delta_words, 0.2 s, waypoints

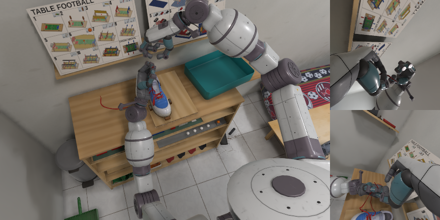R -43 601 647, -17 98 -6, -99 -17 2, 5, tips 24 40 133, 27 77 135, 8 54 93. L -44 650 640, 58 -82 -3, 13 12 -98, 0, tips 25 -49 133, 28 -65 135, 9 -56 79. Base. Camera 1826, 0 84 54, 100 0 0

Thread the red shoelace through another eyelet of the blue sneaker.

R right 11 up 8 away 4 cw 10 close 1t500500500i500500500m500500500 L right 1 open 1t501491495i502508495m500500500 B500500500
